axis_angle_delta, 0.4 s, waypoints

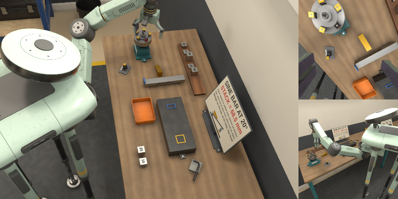R 717 152 240, -1 -1 -100, 51 -86 0, 120. Base. Camera -78 -749 1329, 40 43 -81, 78 -62 6

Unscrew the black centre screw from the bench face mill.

position: 2.5 8.0 0.0; rotation: 0.12 -0.07 0.99 3.4
base: 0.0 0.0 0.0
